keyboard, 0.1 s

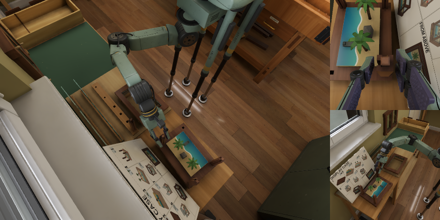R 39 759 196, 37 79 -49, -80 0 -61, 36. Base. Camera 894, 6 91 40, 100 -7 0

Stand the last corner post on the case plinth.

> a4 r8 w5
